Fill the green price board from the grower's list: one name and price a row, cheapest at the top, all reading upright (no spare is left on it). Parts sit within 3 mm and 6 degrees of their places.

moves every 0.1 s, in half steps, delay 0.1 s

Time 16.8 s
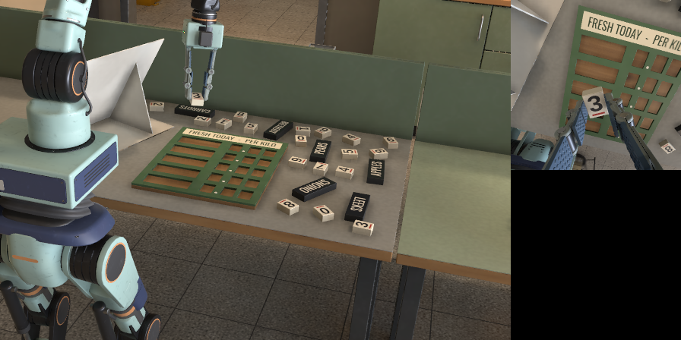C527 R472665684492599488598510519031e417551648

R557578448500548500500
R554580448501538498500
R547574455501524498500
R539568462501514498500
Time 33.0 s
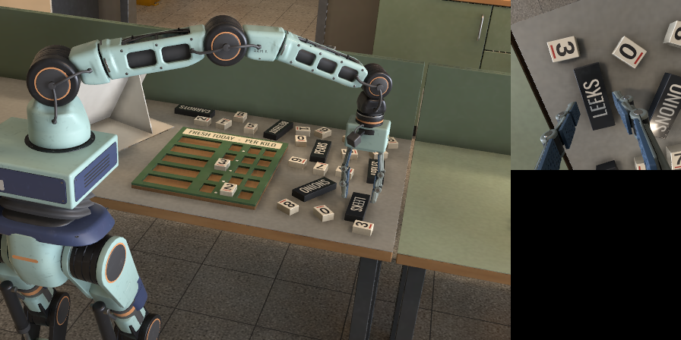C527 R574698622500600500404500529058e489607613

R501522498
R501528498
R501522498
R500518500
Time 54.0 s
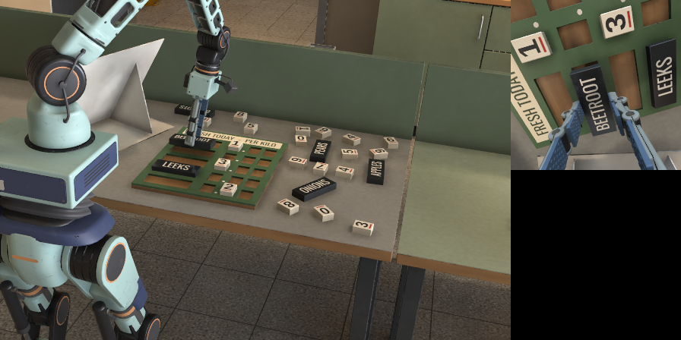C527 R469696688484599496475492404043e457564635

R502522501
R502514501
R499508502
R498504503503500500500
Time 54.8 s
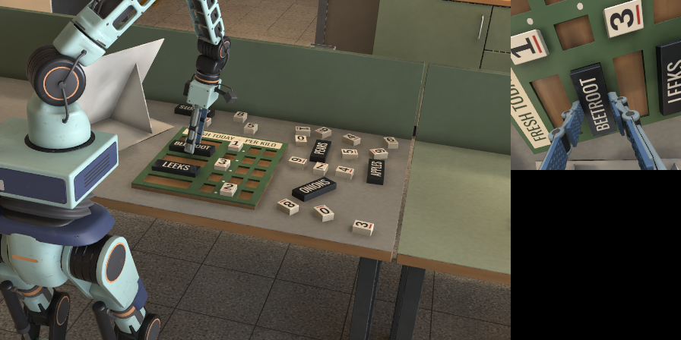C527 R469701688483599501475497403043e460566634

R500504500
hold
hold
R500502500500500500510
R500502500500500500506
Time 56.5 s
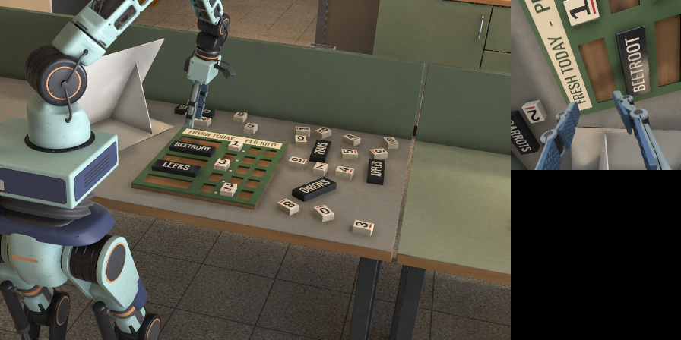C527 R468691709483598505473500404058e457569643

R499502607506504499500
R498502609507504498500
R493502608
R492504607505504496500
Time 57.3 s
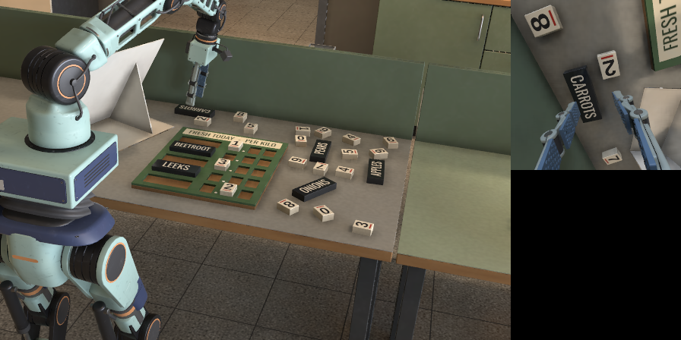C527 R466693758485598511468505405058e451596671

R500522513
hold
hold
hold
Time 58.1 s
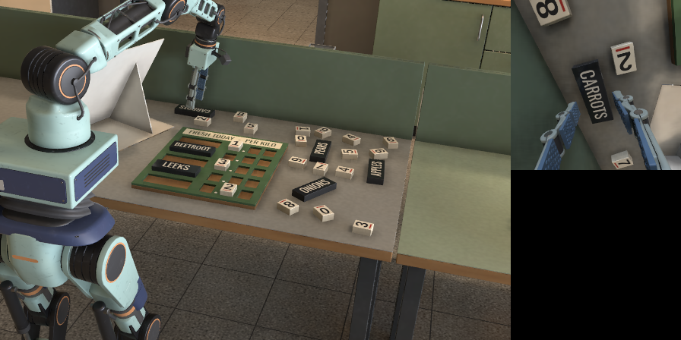C527 R465698762486598512468507405058e450603674

R500524503
R500518500
R500510500500500500460
R500502500500500500460
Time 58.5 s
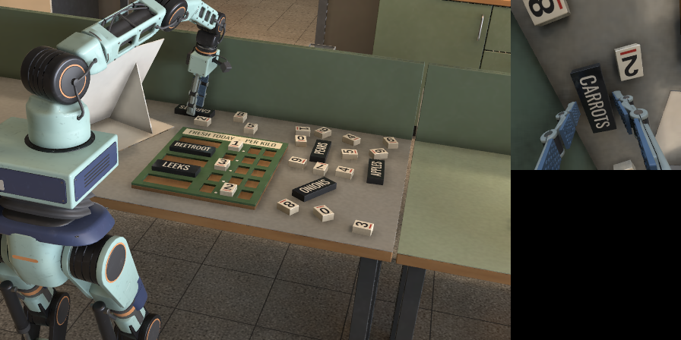C527 R466703763485598512468506405058e450607675

R500500500500500500460
R500500500500500500460
R500500500501500498490
R500500500501500498490
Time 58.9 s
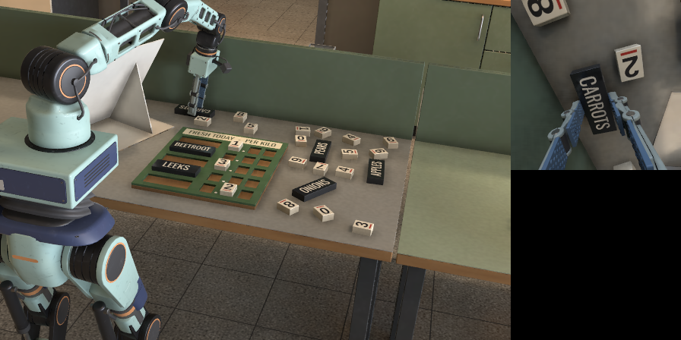C527 R466704762485598511468506405043e450607676

R500498500500500500490
R500484500
R500466497500502500500
R500454480500512500500
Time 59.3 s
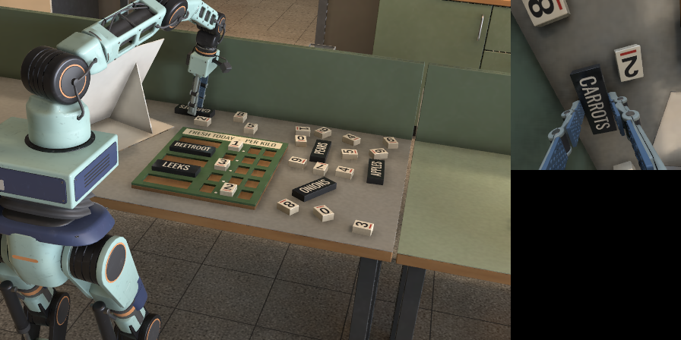C527 R466702762486598512468507405043e450606675

R502456461499524502500
R504464455499542502500
R501476458499558502500
R502482461496564502500
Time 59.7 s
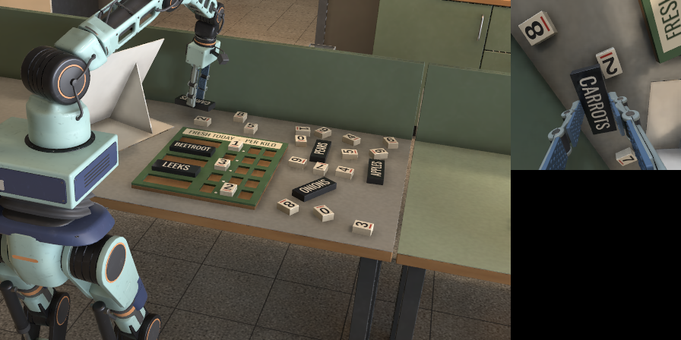C527 R466694757488598514456507411043e451591668

R505484461496566502500
R505488461496566502500
R503488460497566500500
R502488461499566502500
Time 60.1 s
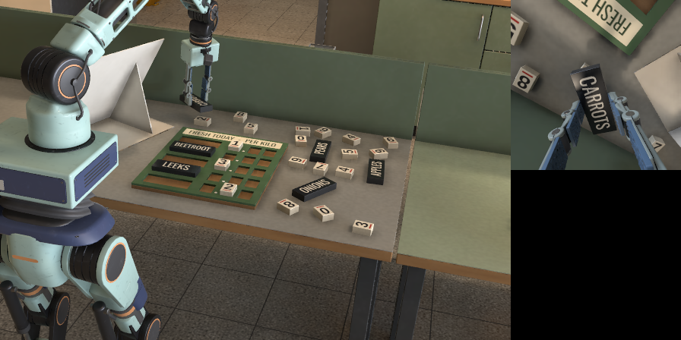C527 R467690747495598517415505447043e445578663

R503490462498564503500
R505492461498564503500
R505492461499566502500
R505494461499566502500
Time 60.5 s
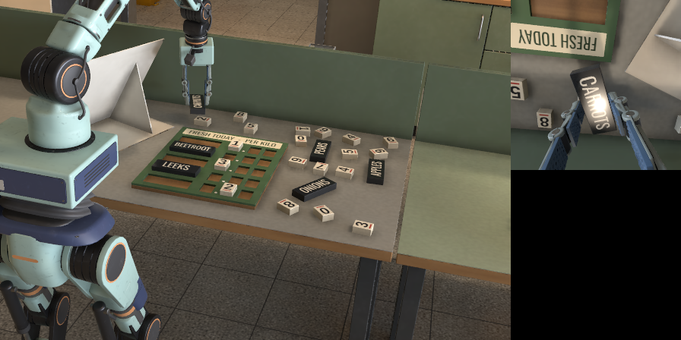C527 R468688738503599517400503495043e438569661

R505496461498566503500
R503498460498566503500
R505496461499566502500
R505498461499566502500
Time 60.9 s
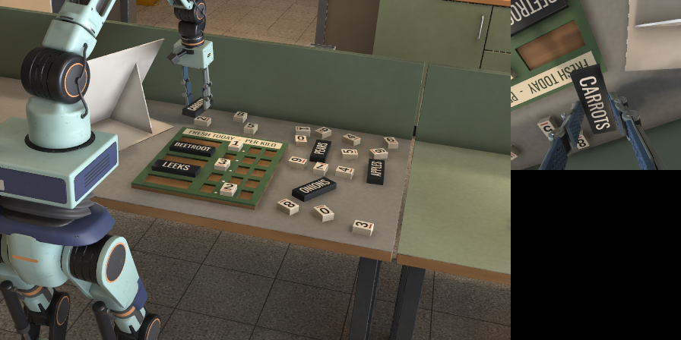C527 R469687731508599514408502539043e429564660

R505500461500566503500
R505502461502564501500
R503502462500564500500
R502502461499566502500
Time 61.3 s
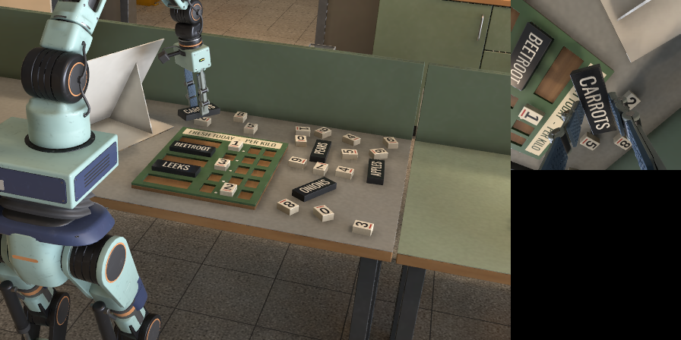C527 R470687722513599509438501579043e422561660

R503504462500566503500
R505504461502566501500
R503508460500564500500
R503514457500558500500
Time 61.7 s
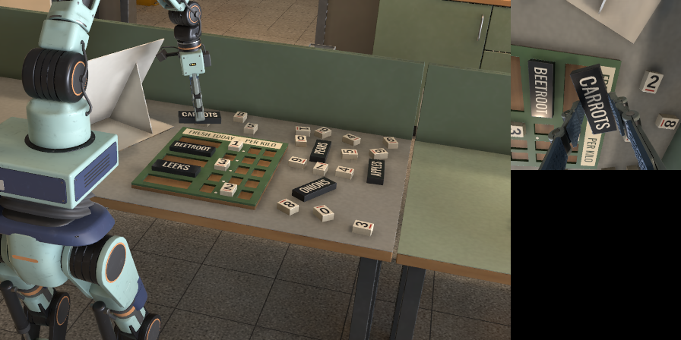C527 R471688712515599502491500600043e417561661

R504522455500550500500
R503528470500530500500
R501532486
R501520496500500500500
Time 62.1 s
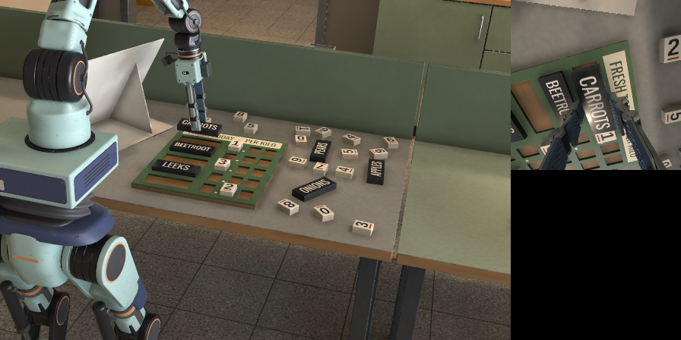C527 R471692704514599497526499596043e414562663

R501506498
hold
hold
R497512500
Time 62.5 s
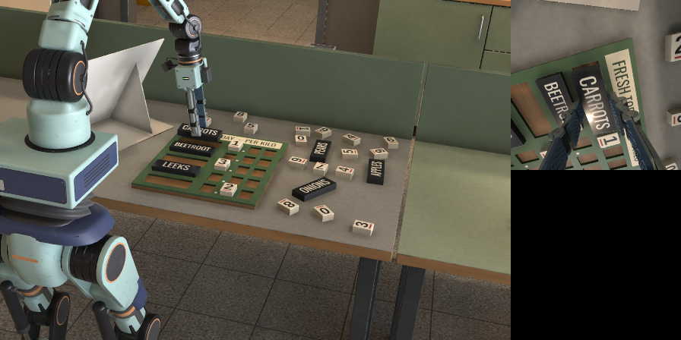C527 R471695703514599497527499596043e415563664

R498522499498500499500
R498522499
R500514500
R501508498
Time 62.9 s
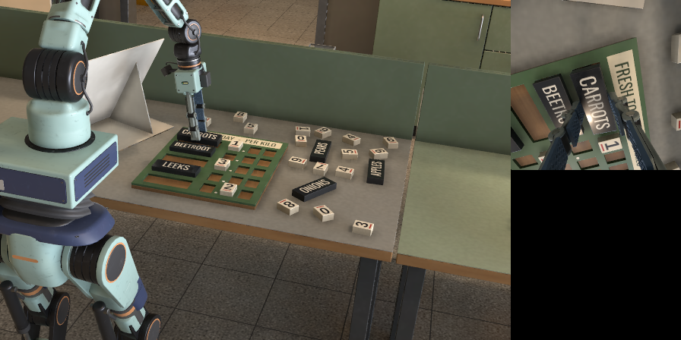C527 R471699703515599496527500596043e415565666

R502504497497500500500
R501504498490500500500
R499506502486500499500
R499510502488500499500
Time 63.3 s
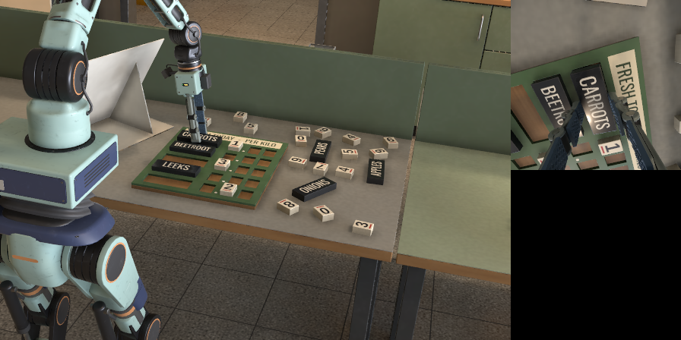C527 R471700703515599493526503596043e415567668

R500508500
R500504500
R498504499500500500500
hold
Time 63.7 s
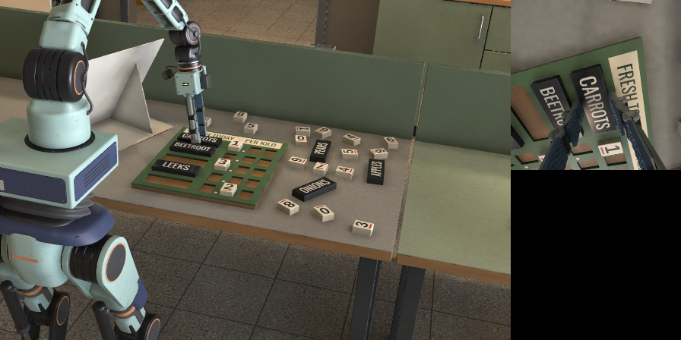C527 R471701703515598488526508596043e414570671

hold
R500500500
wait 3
R500500500500500500510
R500500500500500500506
hold
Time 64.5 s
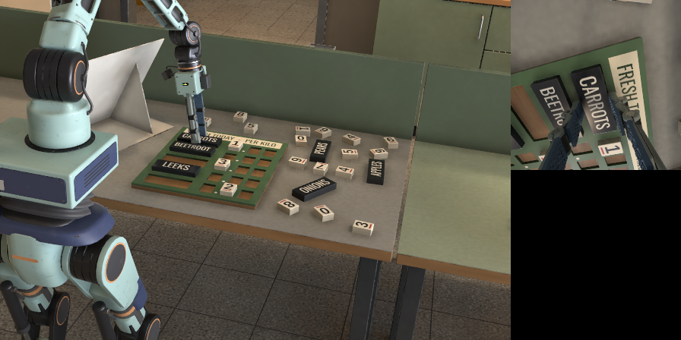C527 R471701703515598488526508596047e414570671

hold
R500494500
R500480500
R506470505500500500509
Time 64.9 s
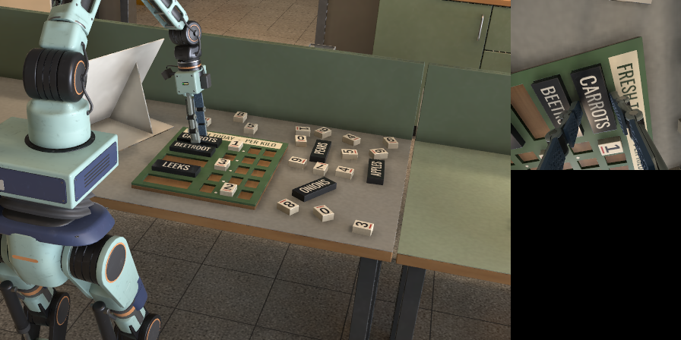C527 R471700703515598488526508596049e414570671

R524466515
R544470528502500504500
R566478542505500506500
R581482556508502509500
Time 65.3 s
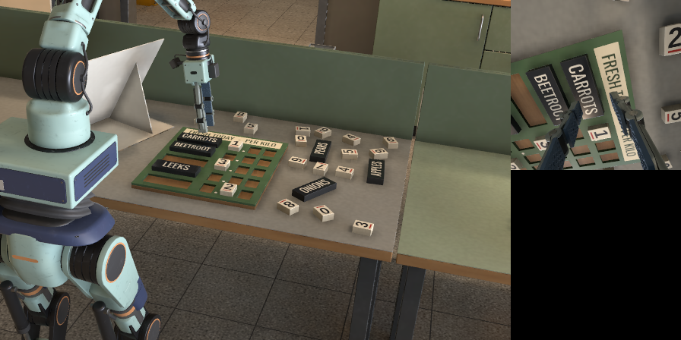C527 R478693708514598489526507596051e416569669

R585486564509502512500
R585490567509500512500
R578498572510502510500
R571508572511502508500
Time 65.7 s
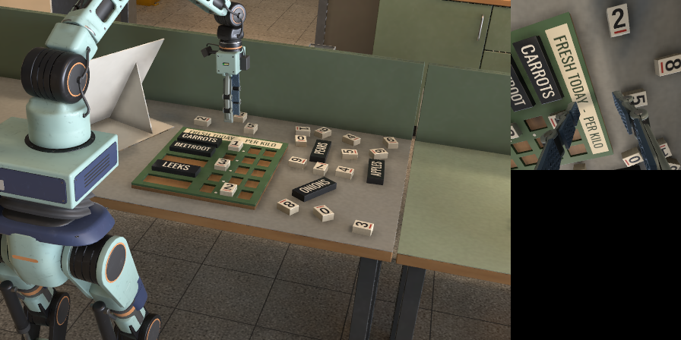C527 R496690722505600494527504596058e432580672

R562522564510502507500
R545532549506500505500
R524536528
R509530512503500500500
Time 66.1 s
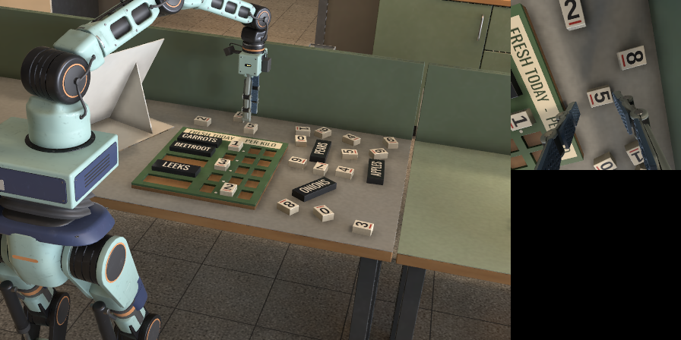C527 R508695734500600499528501596058e448600675

R502514504
R502504501
hold
hold
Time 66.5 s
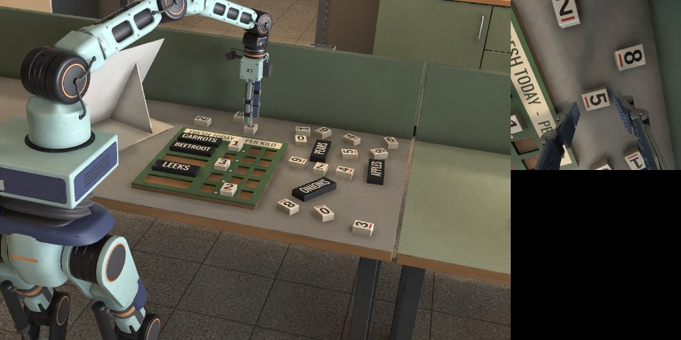C527 R509698735500600499528501596058e449605675

R500512500
R500522497
R500528497
R500526500
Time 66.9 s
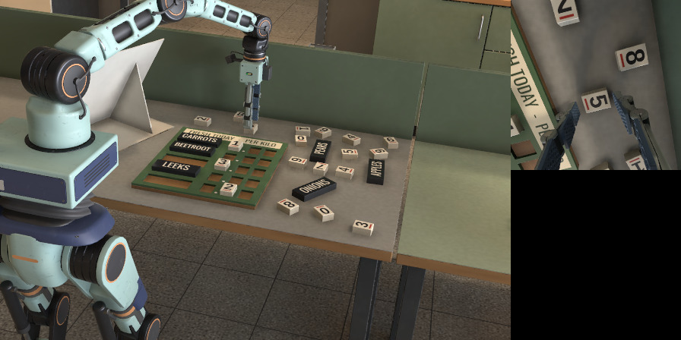C527 R509701735500600500528500596058e449605675

R502518501
R500510500
hold
hold
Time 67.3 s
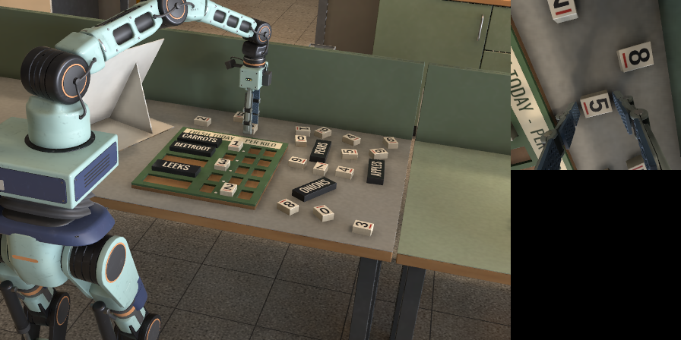C527 R509705735500600500528500596058e450608676

hold
R500500500500500500460
R500500500500500500460
R501500498500500500460
R501500498500500500460
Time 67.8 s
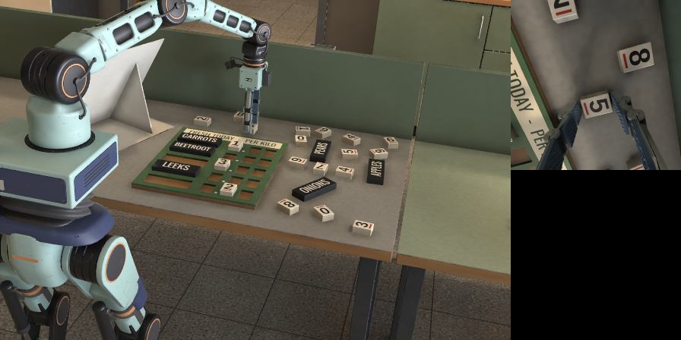C527 R509705735500600500528500596047e450607676

R500500500500500500460
R500500500500500500490
R500492500500500500490
R500476500500500500490
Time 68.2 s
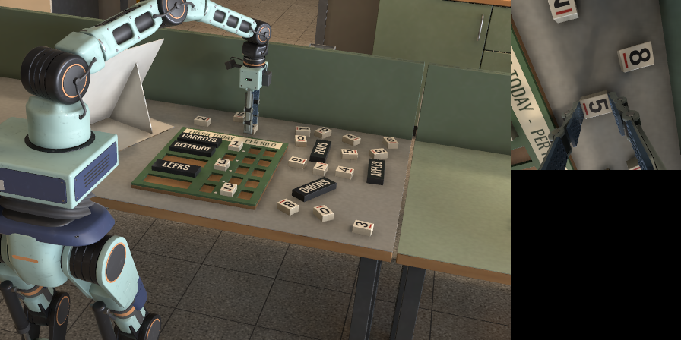C527 R509705735500600500528500596043e450607676

R501466488
R503468470
R503474442
R507478418499500502500
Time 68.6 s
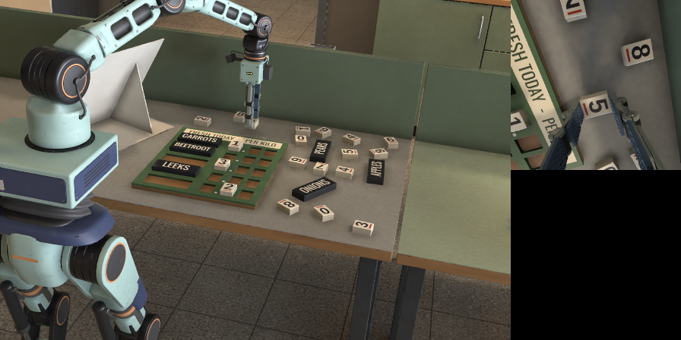C527 R509698730500600500528500596043e449601674

R506482402499500504500
R506486396498500506500
R505488394496500505500
R505490394496498505500
